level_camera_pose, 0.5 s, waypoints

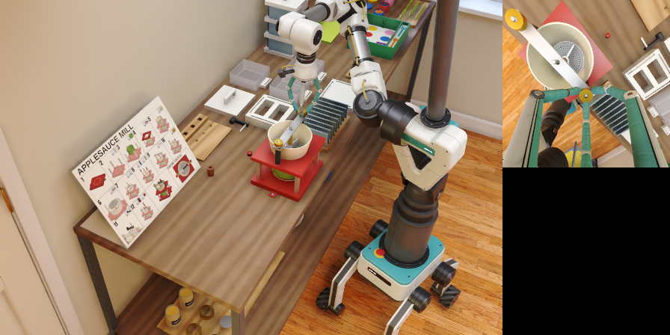R 176 1117 1457, 1 100 0, 17 0 99, 23, tips 0 -19 199, 15 8 199, -15 8 199. Base. Camera 2119, 0 69 73, 100 0 0
R544779614501600500517500599023t500500500i500500500m500500500 B500500500

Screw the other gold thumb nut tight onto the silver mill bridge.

R544779614501600500600499504008t500509497i486494495m513490495
